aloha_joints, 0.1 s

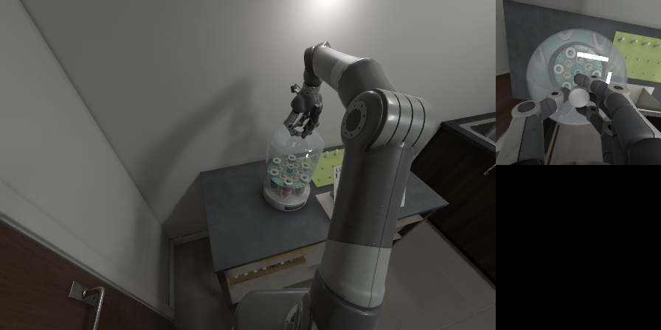R joints 20 33 21 67 -37 92 42, 710 -72 427, 8 3 -100, 35 -94 0, 25, tips 0 -26 175, 30 1 176, 0 22 179, -30 6 176. Torso joints 853. Base. Camera 22 155 905, 71 -1 -70, -2 -100 0
[0.348, 0.577, 0.367, 1.177, -0.645, 1.598, 0.730, 0.16, 0.000, -0.026, 0.175, 0.030, 0.001, 0.176, 0.000, 0.022, 0.179, -0.030, 0.006, 0.176, 0.853, 0.000, 0.000, 0.000]

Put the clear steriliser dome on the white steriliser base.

[0.347, 0.572, 0.367, 1.193, -0.641, 1.578, 0.742, 0.07, 0.000, -0.021, 0.174, 0.030, 0.001, 0.176, 0.000, 0.014, 0.176, -0.030, 0.007, 0.177, 0.853, 0.000, 0.000, 0.000]
